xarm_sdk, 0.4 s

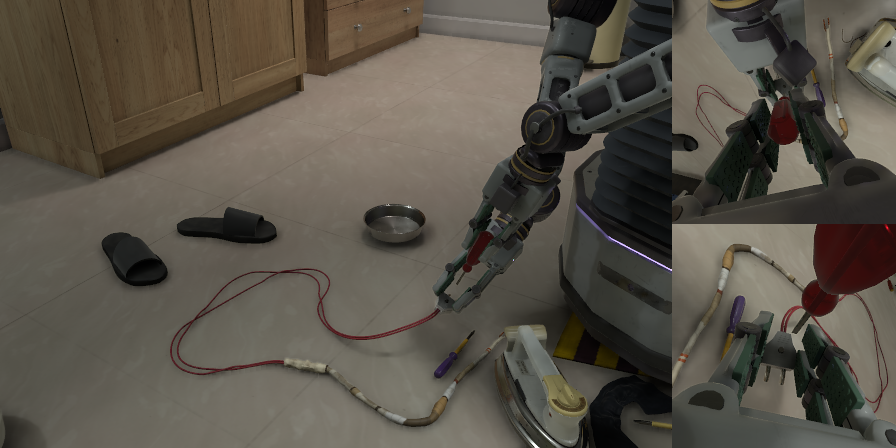R 481 -207 105, 80 3 -59, 30 -88 37, 33. L 461 -163 230, 18 -33 -93, -32 87 -37, 23. Camera 1084 489 756, -41 -77 -49, -88 48 -2
right.set_servo_cartesian([481.4, -207.2, 104.6, 148.2, -45.8, 43.0])
right.set_gripper_position(253)
left.set_servo_cartesian([460.7, -162.6, 230.3, -158.3, 3.1, -158.3])
left.set_gripper_position(173)

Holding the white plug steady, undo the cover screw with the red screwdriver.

right.set_servo_cartesian([475.0, -220.8, 89.1, 157.9, -47.2, 34.7])
right.set_gripper_position(6)
left.set_servo_cartesian([453.7, -145.2, 257.1, -155.5, -3.6, -149.4])
left.set_gripper_position(0)
